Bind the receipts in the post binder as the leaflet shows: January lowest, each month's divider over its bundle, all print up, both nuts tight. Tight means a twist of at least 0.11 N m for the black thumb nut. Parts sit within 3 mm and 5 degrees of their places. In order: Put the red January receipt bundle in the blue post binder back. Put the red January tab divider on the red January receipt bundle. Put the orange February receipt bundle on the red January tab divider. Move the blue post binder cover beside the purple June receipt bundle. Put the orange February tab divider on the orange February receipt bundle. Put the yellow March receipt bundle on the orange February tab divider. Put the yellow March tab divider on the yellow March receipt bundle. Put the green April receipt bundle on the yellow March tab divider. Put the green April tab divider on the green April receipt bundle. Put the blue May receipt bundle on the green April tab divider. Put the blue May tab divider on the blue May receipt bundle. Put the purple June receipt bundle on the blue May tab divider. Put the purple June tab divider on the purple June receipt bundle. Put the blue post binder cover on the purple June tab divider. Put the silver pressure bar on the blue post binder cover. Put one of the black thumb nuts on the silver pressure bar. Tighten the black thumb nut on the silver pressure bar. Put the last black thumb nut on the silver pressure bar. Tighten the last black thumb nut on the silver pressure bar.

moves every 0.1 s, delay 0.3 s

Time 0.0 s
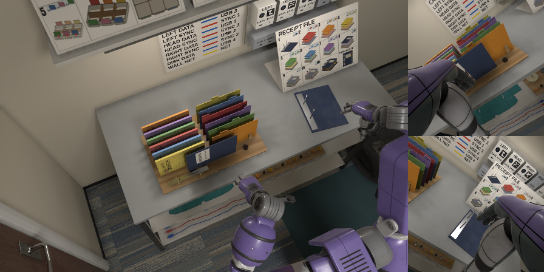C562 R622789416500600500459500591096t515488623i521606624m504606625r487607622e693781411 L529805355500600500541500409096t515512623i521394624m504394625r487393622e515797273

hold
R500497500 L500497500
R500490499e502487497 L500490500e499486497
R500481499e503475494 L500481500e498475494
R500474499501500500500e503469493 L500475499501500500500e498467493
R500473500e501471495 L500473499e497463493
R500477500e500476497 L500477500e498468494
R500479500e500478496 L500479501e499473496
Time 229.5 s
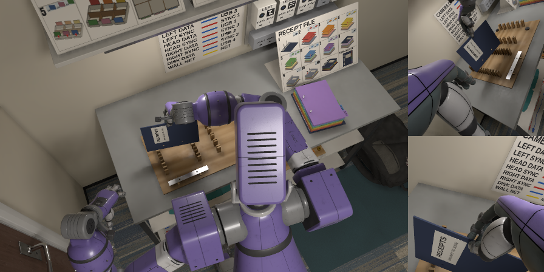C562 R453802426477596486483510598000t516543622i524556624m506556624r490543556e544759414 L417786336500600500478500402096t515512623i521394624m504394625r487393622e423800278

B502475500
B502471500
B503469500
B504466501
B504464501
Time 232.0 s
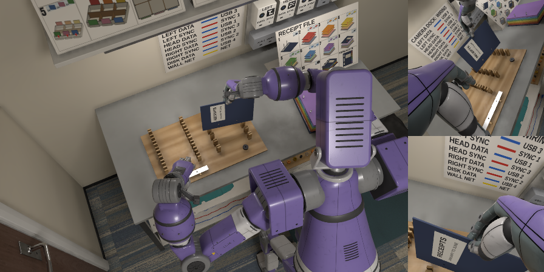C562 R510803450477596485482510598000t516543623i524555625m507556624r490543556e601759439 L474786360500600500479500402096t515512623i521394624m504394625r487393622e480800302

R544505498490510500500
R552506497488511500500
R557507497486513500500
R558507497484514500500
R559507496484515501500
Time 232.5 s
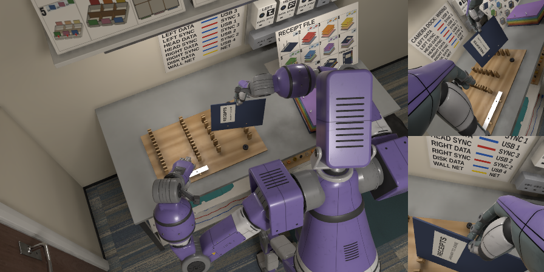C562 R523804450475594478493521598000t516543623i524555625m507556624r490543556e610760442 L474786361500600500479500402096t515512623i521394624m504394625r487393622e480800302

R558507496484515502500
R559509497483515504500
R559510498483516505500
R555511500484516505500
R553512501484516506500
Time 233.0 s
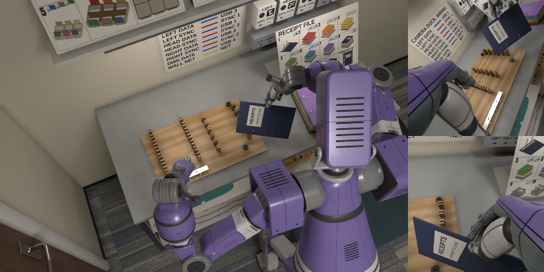C562 R554807448464585461517546587000t515543623i524555625m507556624r490543556e638766445 L474786360500600500479500402096t515512623i521394624m504394625r487393622e480800302

R549513503484516508500
R547514504485516509500
R544515506487515509500
R541515509488515509500
R538515511488515510500
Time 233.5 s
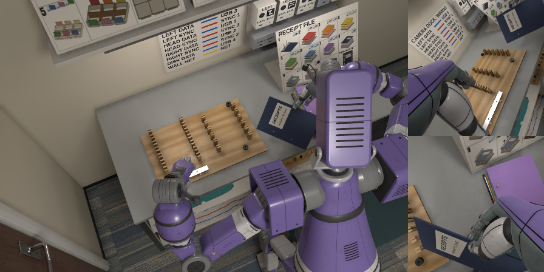C562 R581813450442567453532572562000t515542623i523555625m507556624r490543556e669774436 L474786361500600501479500402096t515512623i521394624m504394625r487393622e480800302

R538515513489516511500e528499471
R536513515490515511500e523497474
R536512517491515511500e518497478
R535511520492515511500
R534510522493515512500
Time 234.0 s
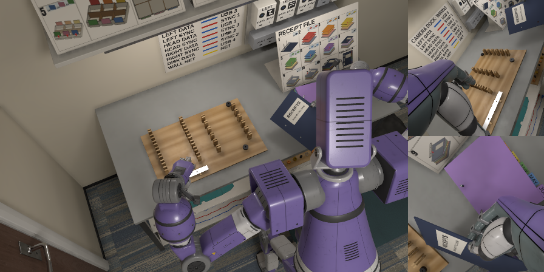C562 R601820456420544460531588535000t515542623i523555625m507556624r490543556e689776421 L474786361500600500479500402096t515512623i521394624m504394625r487393622e480800302

R534509524494515512500t504516493m499493497
R533508525495514512500
R533507527495514512500
R531507526495513512500
R525511521497511509500
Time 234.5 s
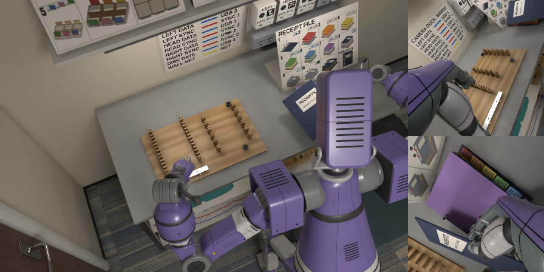C562 R618825469404521479518597514000t516542623i523555625m507556624r490543556e697776411 L474786360500600500479500402096t515512623i521394624m504394625r487393622e480800302

R516514513498507506500
R508510506499504503500
R502504502
hold
hold
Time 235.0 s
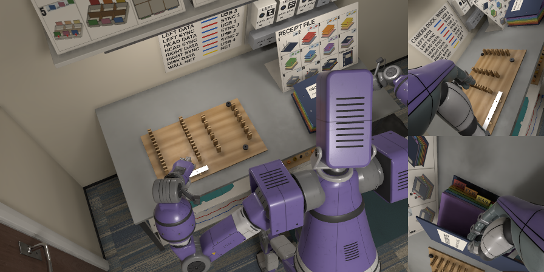C562 R630830481400504497504600505000t516542623i523555625m506556624r490543556e697780411 L474786361500600500479500402096t515512623i521394624m504394625r487393622e480800302

R500500500
hold
R501499500499500502500
R502498500498500504500
R503502500497501506500
R504506500497501507500
R503506500
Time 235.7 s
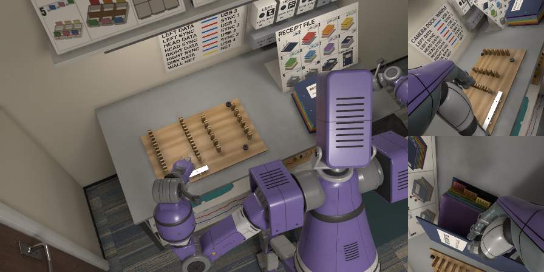C562 R631830481400503498503600505000t516541623i523555625m506556624r490543556e697780411 L474786360500600500479500402096t515512623i521394624m504394625r487393622e480800302

R501502500500501502500
hold
R500500500500500500500
hold
hold
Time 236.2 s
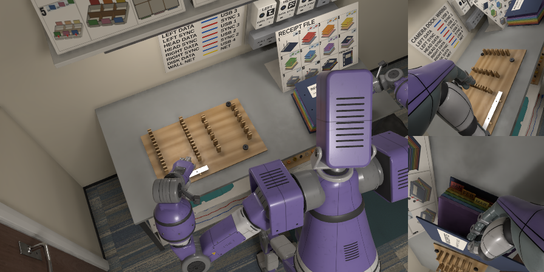C562 R632831482400495499495600501000t516541623i523555625m506556624r490543556e696782411 L474786361500600500479500402096t515512623i521394624m504394625r487393622e480800302

hold
Rt503517493m499494498
R499499499
hold
hold
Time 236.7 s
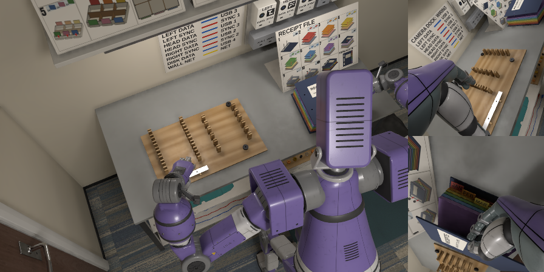C562 R632831482400495499495600501000t516541623i523555625m506556624r490543556e696782411 L474786361500600500479500402096t515512623i521394624m504394625r487393622e480800302

hold
R501502500500499501500
R501504501499499502500
R501506501
R500507500
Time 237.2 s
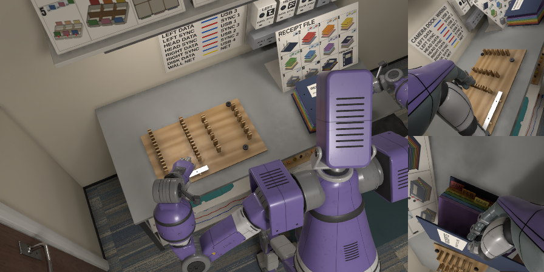C562 R632831481400495499495600501000t516541623i523555625m506556624r490543556e696782411 L474786361500600500479500402096t515512623i521394624m504394625r487393622e480800302

R500508500
R500508500
R500505500500499500500
hold
hold
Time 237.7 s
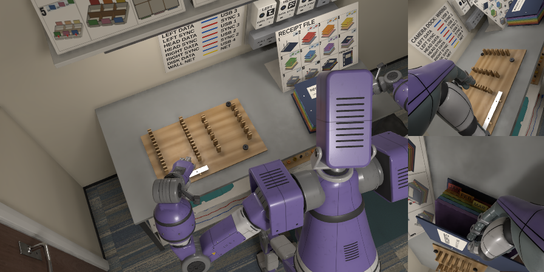C562 R632835482400494498494600500000t516541623i523555625m506556624r490543556e694784412 L474786360500600500479500402096t515512623i521394624m504394625r487393622e480800302

hold
R500499500501500496500t501509497i499496499m500497499
R499499500502500491500t500501500i500499500m500499500
R498499499503500487500t500499500i500501500m500501500
R498499499504500485500t500499500i500502500m500502500
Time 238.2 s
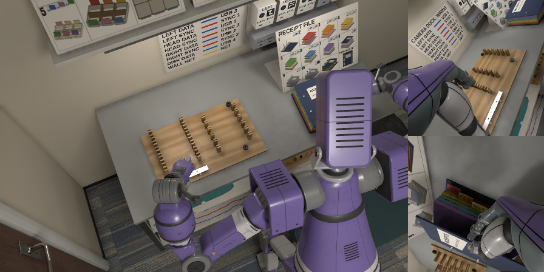C562 R632836482400495497495600501000t516541623i523555625m506556624r490543556e694785413 L474786361500600500479500402096t515512623i521394624m504394625r487393622e480800302

R497499499504500484500t500498500i500503500m500503500
R496499499504500484500t500497500i500503500m500503500
R496499499504500484500i500503500
R497499499504500484500
R497499500504500484500i500502500
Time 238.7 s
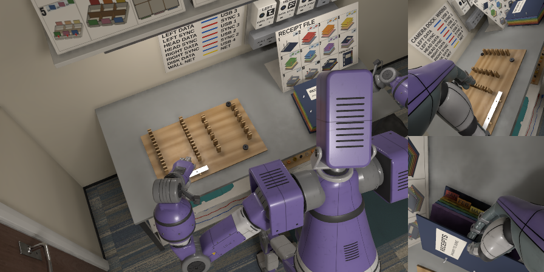C562 R631836481402520498520598508004t515539624i524558625m506558625r490543556e696780411 L474786361500600500479500402096t515512623i521394624m504394625r487393622e480800302

R497499500504500484500i500501499
R496500499504500484500i500500499e498493505
R496500499504500484500
R495501499504500484500
R496502499503500485500i500499500
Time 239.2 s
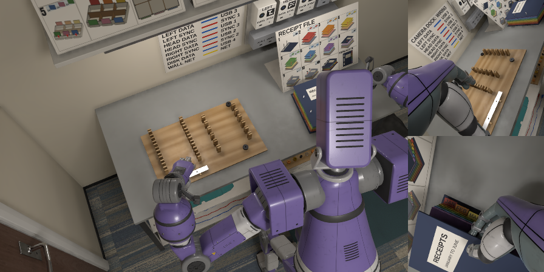C562 R630837481412547501547587516009t515537624i524562625m506560625r490543556e697777411 L474786361500600500479500402096t515512623i521394624m504394625r487393622e480800302

R501501501503500488500i500498500
R507500502503500491500
R511496502502500493500
R510490501501501493500
R498482496501504491500
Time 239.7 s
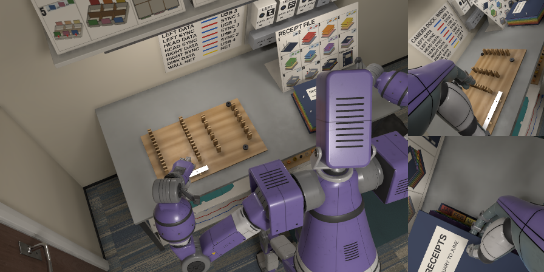C562 R630838481427568506567571522009t515537624i524561625m506560625r490543556e695775415 L474786361500600500479500402096t515512623i521394624m504394625r487393622e480800302

R482478489500508489500t500498500r500499502
R466482481498513489500t500497500i500501500m500501500r500499505
R455489475497518490500t500496501i500501501r500498508
R449493471496520491500i500502501
R448493471496520491500r500499505e456505539
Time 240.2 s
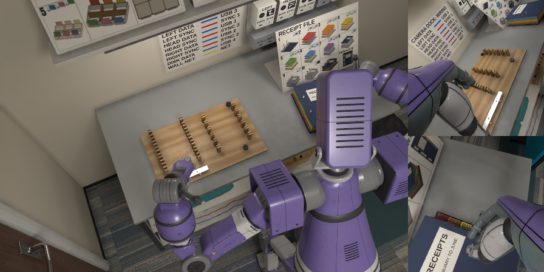C562 R629831479440579513579558517009t515536624i524560624m506560625r490542557e694774416 L474786360500600500479500402096t515512623i521394624m504394625r487393622e480800302

R448494470495520491500t500499500e449500539
R449494471494520492500e445490536
R448494471493521493500r500500501e439480533
R450494472493521494500e439475526
R449494471492520494500e437473520
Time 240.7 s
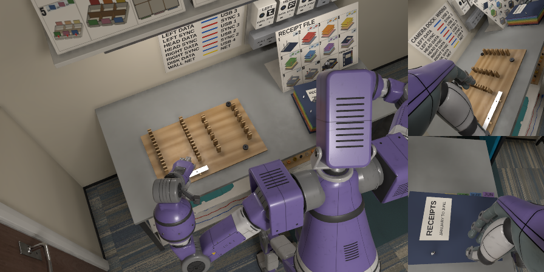C562 R604827463461588526588544483014t515532624i524562625m506561625r490540565e673776434 L474786361500600500479500402096t515512623i521394624m504394625r487393622e480800302

R450494472491520494500e437472513
R450493473491520495500e441477506
R450493473492521496500
R451494473492520497500
R450495472490520498500
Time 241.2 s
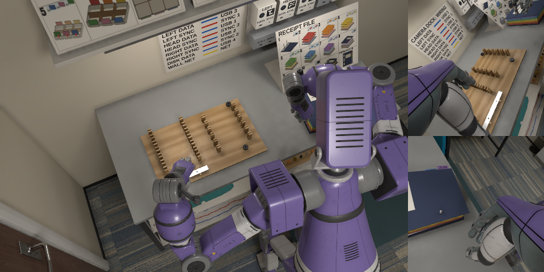C562 R579824447482595525579529446014t515532624i524562625m506561625r490540566e640763445 L474786360500600500479500402096t515512623i521394624m504394625r487393622e480800302

R450494473490520499500
R451494473491521499500
R451494473491521500500
R453494475491519500500
R462496479492516500500
